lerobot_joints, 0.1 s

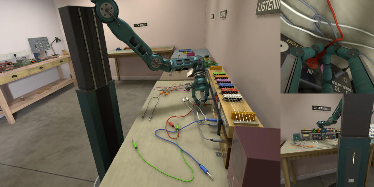R joints -46 33 56 -40 -98 -73, 458 286 47, 7 2 -100, -47 88 -1, 6, tips 0 -17 153, 6 3 149, -8 5 150. Torso joints 811. Base. Camera 705 -618 505, -57 73 -38, 81 58 -10
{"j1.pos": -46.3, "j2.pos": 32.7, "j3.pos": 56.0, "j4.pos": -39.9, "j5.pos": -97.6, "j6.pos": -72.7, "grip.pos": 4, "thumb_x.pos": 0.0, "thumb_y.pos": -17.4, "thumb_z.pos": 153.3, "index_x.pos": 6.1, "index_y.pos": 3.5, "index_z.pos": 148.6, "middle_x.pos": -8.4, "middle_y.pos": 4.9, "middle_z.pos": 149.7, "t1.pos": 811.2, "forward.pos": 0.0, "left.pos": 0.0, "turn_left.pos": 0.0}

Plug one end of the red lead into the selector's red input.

{"j1.pos": -45.8, "j2.pos": 35.7, "j3.pos": 50.5, "j4.pos": -40.2, "j5.pos": -95.2, "j6.pos": -71.3, "grip.pos": 0, "thumb_x.pos": 0.0, "thumb_y.pos": 5.3, "thumb_z.pos": 141.7, "index_x.pos": -9.8, "index_y.pos": -5.4, "index_z.pos": 136.6, "middle_x.pos": 9.4, "middle_y.pos": -5.5, "middle_z.pos": 137.0, "t1.pos": 811.2, "forward.pos": -0.1, "left.pos": 0.0, "turn_left.pos": 0.0}
